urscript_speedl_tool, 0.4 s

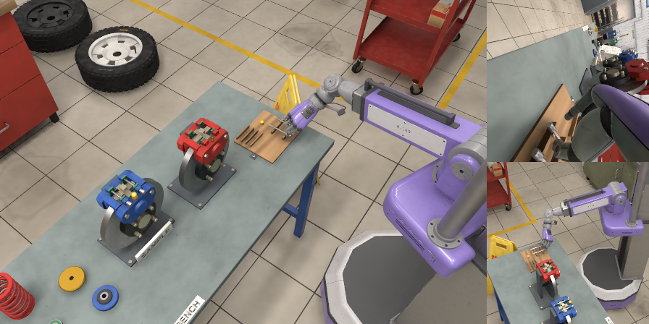R 171 1154 1031, -40 87 30, -59 0 -80, 17, tips 15 22 122, 16 73 123, 6 36 86, -8 31 78, -18 32 70. Base. Camera 1214, 0 79 61, 100 0 0

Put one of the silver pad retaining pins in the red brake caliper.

speedl(in_tool([0.024, 0.000, 0.040, 0.00, 0.00, 0.00]), a=5)
rq_move(233)
set_thumb([0.000, 0.015, 0.000])
set_index([0.000, -0.018, -0.001])
set_middle([0.000, 0.000, 0.000])
set_ring([0.000, 0.000, 0.000])
set_little([0.000, 0.000, 0.000])
set_base([0.000, 0.000, 0.000])
